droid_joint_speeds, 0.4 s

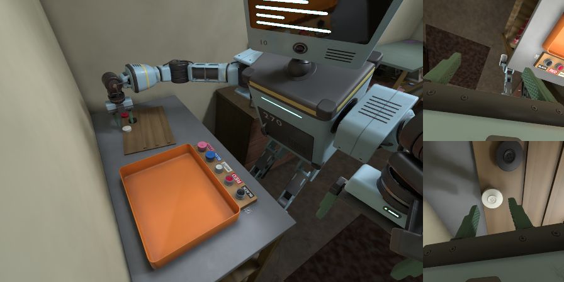R joints 110 57 -74 55 -99 93 -84, 577 -565 58, -1 0 -100, -99 16 1, 52. L joints 0 125 48 100 -59 96 -146, 461 362 299, 0 1 -100, 0 -100 -1, 110. Torso joints 358. Base. Camera 748 319 628, -48 -59 -65, -78 62 3

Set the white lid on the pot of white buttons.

[-0.02, -0.01, 0.00, -0.02, 0.00, -0.02, -0.01, 0.53, 0.00, 0.00, 0.00, 0.00, 0.00, 0.00, 0.00, 0.00, 0.000, 0.000, 0.000, 0.000]
